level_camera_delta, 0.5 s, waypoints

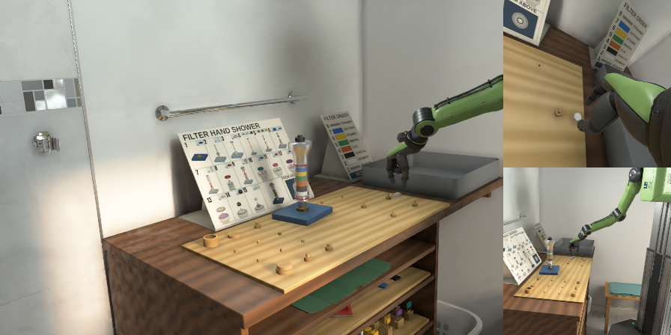R 445 366 1386, 0 100 0, -33 0 94, 22, tips 15 21 124, 15 72 126, 6 43 74, -10 41 66. Base. Camera 427, -1 21 98, 100 6 0

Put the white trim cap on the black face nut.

R501538502500489500500t500500500i500500500m500500500r500500500 B500500500
